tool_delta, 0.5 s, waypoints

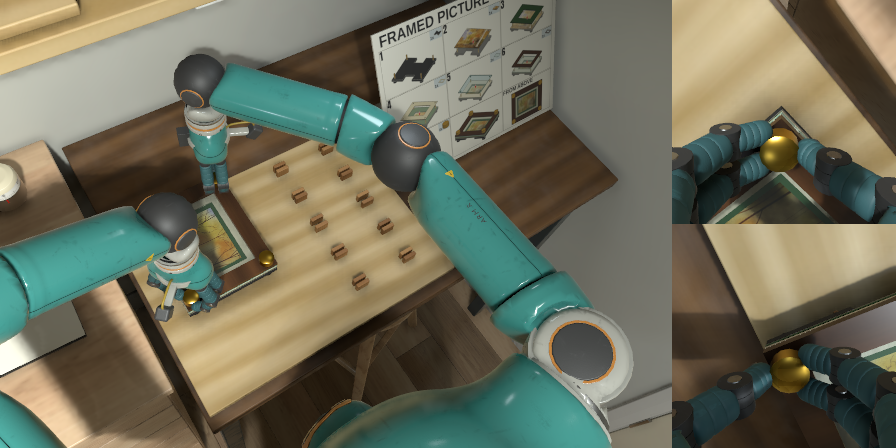R -126 857 556, -1 100 0, 23 0 -97, 14, tips 0 -15 144, 12 17 146, -12 15 146. L -142 857 334, -1 100 0, -98 -1 20, 14, tips 0 16 145, 12 -15 146, -12 -16 146. Base. Camera 1728, 9 87 48, 100 -10 0

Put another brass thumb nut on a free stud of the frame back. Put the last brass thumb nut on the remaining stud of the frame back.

R503500499500500636487t500510496i500489496m500492497 L498498501499501637486t500490496i500507498m500509497 B500500500
